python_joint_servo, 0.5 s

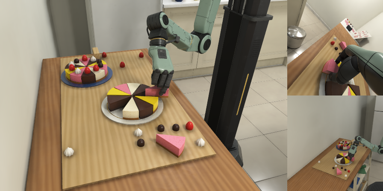R joints -26 6 118 28 -96 -56, 449 291 74, 18 0 -98, 2 100 0, 18, tips 20 30 149, 20 81 150, 8 53 80, -13 50 72. Torso joints 692. Base. Camera 753 1066 579, -25 -80 -55, -96 29 1
arm.servo_j([-0.455, 0.100, 2.058, 0.490, -1.667, -0.980])
arm.gripper.move(0.018)
arm.move_thumb(0.020, 0.030, 0.149)
arm.move_index(0.020, 0.081, 0.150)
arm.move_middle(0.008, 0.053, 0.080)
arm.move_ring(-0.013, 0.050, 0.072)
torso.move(0.692)
base.move(0.000, 0.000, 0.000)

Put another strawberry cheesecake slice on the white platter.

arm.servo_j([-0.454, 0.072, 2.009, 0.493, -1.604, -1.012])
arm.gripper.move(0.016)
arm.move_thumb(0.020, 0.030, 0.148)
arm.move_ring(-0.013, 0.051, 0.071)
